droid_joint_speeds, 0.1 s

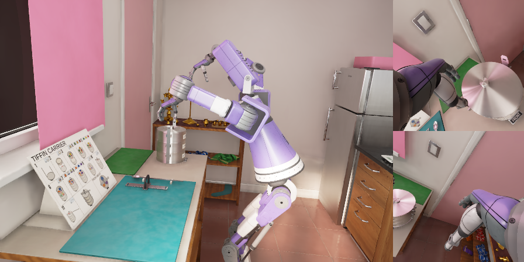R joints 19 124 32 89 115 -76 17, 464 -370 480, 0 0 -100, 100 0 0, 96, tips 15 -12 123, 21 106 124, 4 106 125, -13 107 122. L joints 137 17 -101 100 73 -76 84, 529 -38 263, 1 0 -100, -100 4 -1, 59, tips 15 -12 125, 21 -86 126, 4 -85 126, -13 -84 122. Torso joints 446. Base. Camera -116 1500 623, 28 -93 -24, -95 -31 6

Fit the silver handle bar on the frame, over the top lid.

[-0.01, 0.00, 0.00, 0.01, 0.00, 0.01, 0.00, 0.00, 0.000, 0.000, 0.000, 0.000, 0.000, 0.000, 0.000, 0.000, 0.000, 0.000, 0.000, 0.000, 0.08, 0.70, -0.09, 0.53, -0.07, -0.06, 0.04, 0.59, 0.000, -0.022, 0.001, 0.000, 0.042, 0.000, 0.000, 0.041, 0.000, 0.000, 0.044, -0.001, 0.002, 0.000, 0.000, 0.00]
